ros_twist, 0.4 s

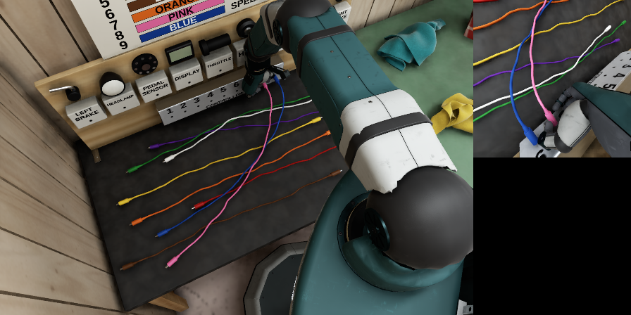R 420 -501 62, -20 -65 -73, 50 58 -65, 14, tips 18 27 106, 17 68 107, 6 43 70. Base. Camera 188 181 990, 21 -39 -90, -92 -39 -4

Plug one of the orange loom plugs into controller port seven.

twist: {linear: {x: -0.058, y: 0.097, z: 0.093}, angular: {x: -0.01, y: -0.03, z: -0.01}}
gripper: {position: 0.012}
thumb: {thumb_x: 0.000, thumb_y: 0.000, thumb_z: 0.000}
index: {index_x: 0.000, index_y: 0.000, index_z: 0.000}
middle: {middle_x: 0.000, middle_y: 0.000, middle_z: 0.003}
cmd_vel: {linear: {x: 0.000, y: 0.000}, angular: {z: 0.000}}
